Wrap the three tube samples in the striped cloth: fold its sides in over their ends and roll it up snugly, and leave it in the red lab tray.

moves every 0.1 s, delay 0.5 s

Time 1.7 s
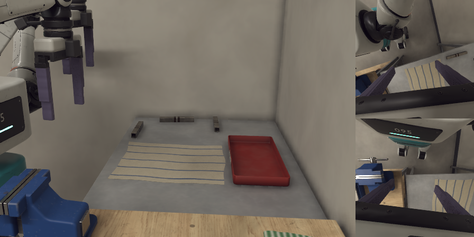C517 R432566469500600500525500597128e400513402 L425553537500600500525500597128e371516579

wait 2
L501500501499499500500
L503499503497498499500
L506499506495497498500
L507499508493496497500
L509500509492494497500e502517517
L511500511490493497500e505520520
L514501513488493497500e505523521
L516502514487492498500e506526521
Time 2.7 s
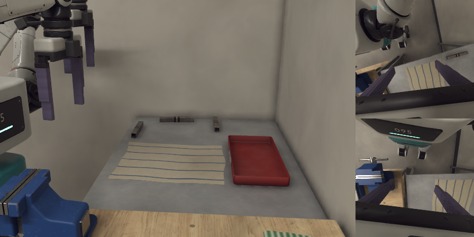C517 R432566469500600500525500597128e400513402 L426552538501600497523503597128e371516580

L519504513486491498500e510530522
L521506512485491498500e513534522
L523508512484491500500e516536521
L526509510483492501500e520537518
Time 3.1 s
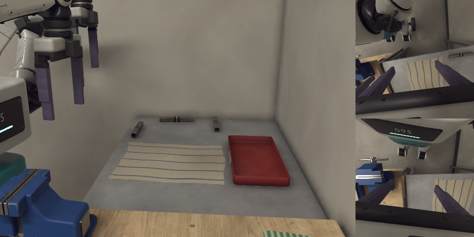C517 R432565469500600500525500597128e400513402 L430552543507598483514516598128e371524588

L530511506483492502500e525538515
L532514501484493503500e530539512
L533515495485494505500e534539508
L535515488485496506500e538537503
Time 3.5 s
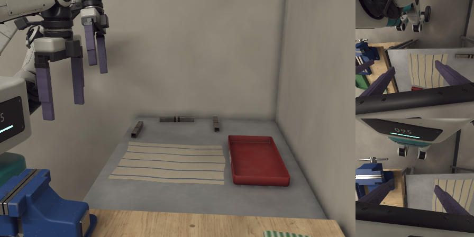C517 R432566469500600500525500597128e400513402 L439554549513592462502538592128e376537598

L537515481487497507500e542535498
L537514474489498507500
L536512466490499508500e547526487
Re501499499 L534510459492500508500e548520481
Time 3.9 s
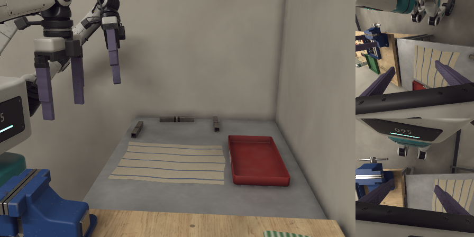C517 R432565469500600500525500597128e400513402 L452560550515579441490561579128e386554605

L531508453495502508500e548513477
L528507449499502508500e548507472
L525508446502501508500e543501470
L521508445504500507500e539496468
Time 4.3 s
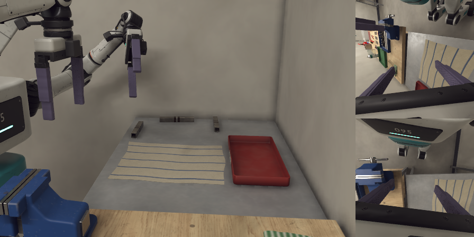C517 R432566469500600500525500597128e400513402 L468566541509567427480573565128e405570604

L517509447507499506500e536492466
Re500500499 L516517457513497507500e530486466
L516525469519493507500e524481469
L516525478521491505500e519480471
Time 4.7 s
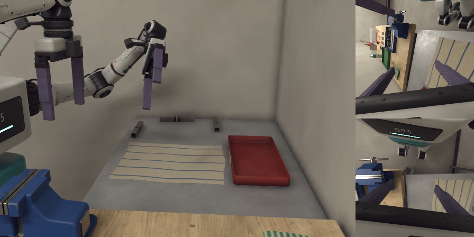C517 R432566469500600500525500597128e400513402 L482570520498564423472573562128e427576593

L515521484520490502500e515481473
L514517488519490500500e511481476
L513513493518490499500e509480477
L513509496517490498500e506481479
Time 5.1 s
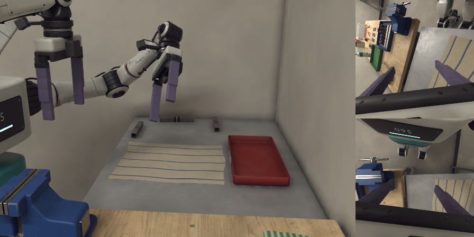C517 R432566469500600500525500597128e400512402 L490576498492575434462559571128e444572578

L512506498515491497500e504484481
L510503500512493496500e503485484
L508501501510494496500e501488488
L507499501508495496500e501490490
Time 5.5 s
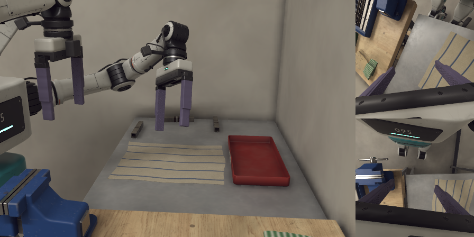C517 R432565469500600500525500597128e400513402 L496585492497591459449533579128e452563565

L505499500505496497500e501493493
L503500500503498499500
hold
hold
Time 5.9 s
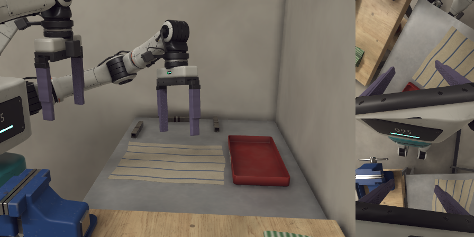C517 R432566469500600500525500597128e400513402 L501587491505598480440519577128e454556556

hold
B496500502
B485500507
B471500514
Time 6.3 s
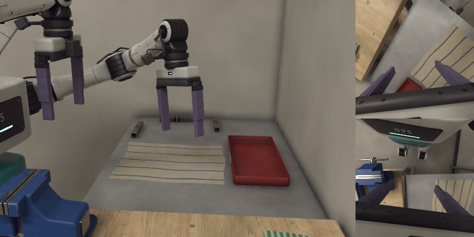C517 R432566469500600500525500597128e400513402 L503587491509599488436515576128e454552553

B457499521
L498498502 B448499526
B444499527
B446499526
B453498523
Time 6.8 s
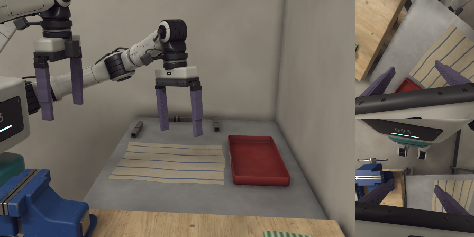C517 R430566470500600500524500597128e399513403 L501587493508599488436515575128e451552554

L501501499 B464499518
L502501498500500500500 B479500511
L502502499 B493500506
B502500508
